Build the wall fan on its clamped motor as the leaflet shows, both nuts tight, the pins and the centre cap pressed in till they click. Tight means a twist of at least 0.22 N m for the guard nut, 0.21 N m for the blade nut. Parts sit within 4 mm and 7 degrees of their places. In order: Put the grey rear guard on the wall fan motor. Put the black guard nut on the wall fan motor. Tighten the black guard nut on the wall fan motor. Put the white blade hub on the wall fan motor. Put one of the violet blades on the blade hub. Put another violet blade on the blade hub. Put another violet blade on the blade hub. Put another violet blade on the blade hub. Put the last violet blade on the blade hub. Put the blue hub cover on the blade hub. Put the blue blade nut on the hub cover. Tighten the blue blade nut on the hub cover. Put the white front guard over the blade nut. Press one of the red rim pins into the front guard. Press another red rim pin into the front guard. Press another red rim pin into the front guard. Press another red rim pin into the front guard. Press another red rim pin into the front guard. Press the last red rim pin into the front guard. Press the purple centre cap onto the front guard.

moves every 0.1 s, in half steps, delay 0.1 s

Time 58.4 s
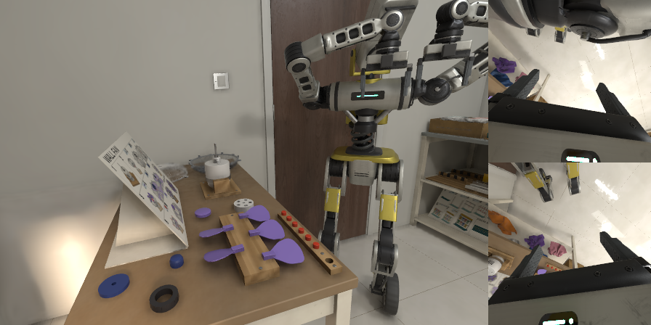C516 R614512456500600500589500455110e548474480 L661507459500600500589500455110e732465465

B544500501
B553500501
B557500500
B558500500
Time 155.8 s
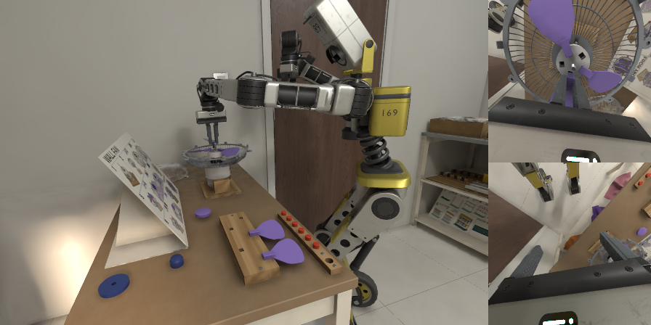C516 R544512495500600500461500408110e563474562 L466548485500600500405500468013e505501425

L500510500
L500516500
L500518500500502500500
L500520500
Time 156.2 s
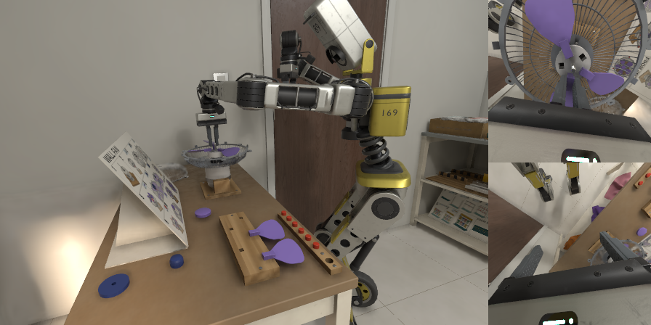C516 R544512495500600500461500408110e563474562 L466551485500600501405500468013e505503425

L500518500
L500510500
hold
hold
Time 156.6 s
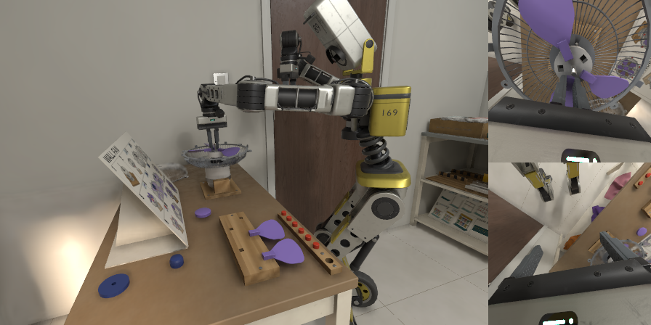C516 R544512495500600500461500408110e563474562 L466553485500600500405500469013e505504425

L500502500500500500515
hold
hold
hold
hold
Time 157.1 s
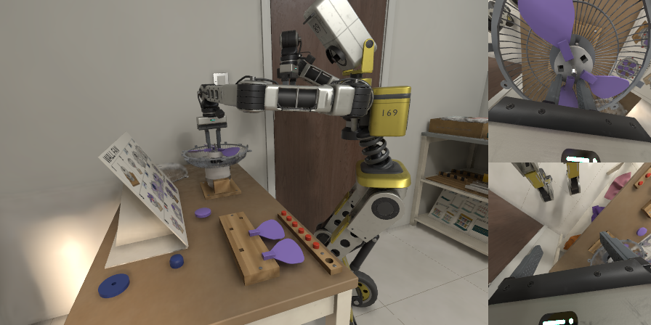C516 R544512495500600500461500408110e563474562 L466554485500600500405500469028e505504425

hold
L499474499
L500450497500496500500
L505438489501486501500
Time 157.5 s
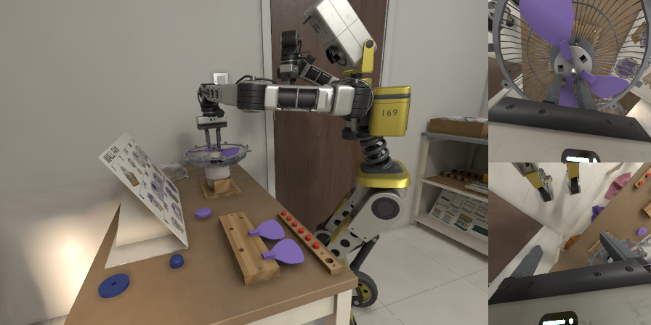C516 R544512495500600500461500408110e563474562 L466550485500600501405500468028e505502425

L511444474501476501500e508470474
L519466446500468500500
L527490420500466500500
L531504410500466500500
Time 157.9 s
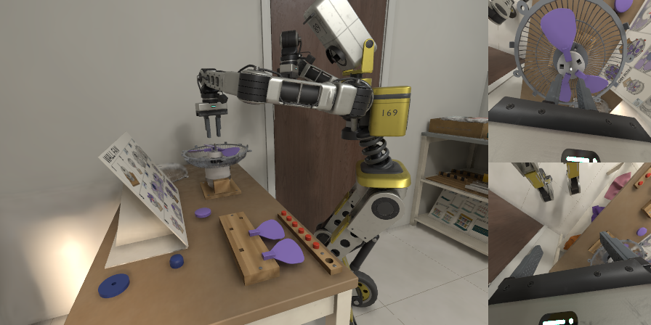C516 R544512495500600500461500408110e563474562 L469540476499600501413499450028e508498413

L532510409500464500503
L532514412500464500500
L531518410500464500500
L531524410500464500500
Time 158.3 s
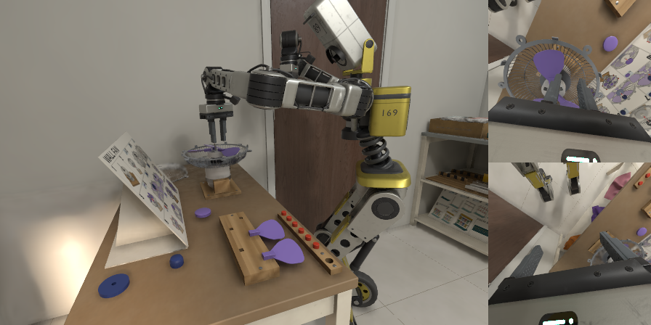C516 R544512495500600500461500408110e563474562 L476543456497600501430499429031e516502393

L531530410500464500503
L529536414500464500500
L529540417500466500500
L528544419500466500500
